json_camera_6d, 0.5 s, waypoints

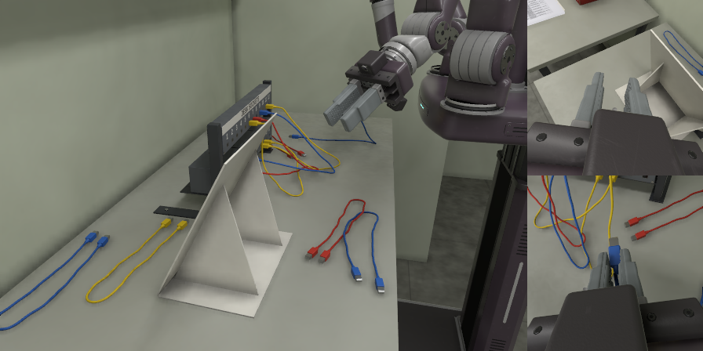R 255 -230 1410, -72 68 13, -21 -40 89, 14. L 124 -93 680, -69 69 -22, -56 -33 76, 29. Base. Camera 563, -1 -91 -41
{"right": {"position": [0.255, -0.230, 1.410], "rotation": [-0.660, -0.614, -0.433, -0.214, -0.400, 0.891], "gripper": 0.014}, "left": {"position": [0.124, -0.093, 0.680], "rotation": [-0.451, -0.646, -0.616, -0.565, -0.327, 0.758], "gripper": 0.029}, "base": [0.000, 0.000, 0.000]}

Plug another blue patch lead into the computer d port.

{"right": {"position": [0.234, -0.186, 1.305], "rotation": [-0.681, -0.666, -0.304, 0.011, -0.424, 0.905], "gripper": 0.000}, "left": {"position": [0.124, -0.091, 0.678], "rotation": [-0.452, -0.646, -0.615, -0.563, -0.328, 0.758], "gripper": 0.029}, "base": [0.000, 0.000, 0.000]}
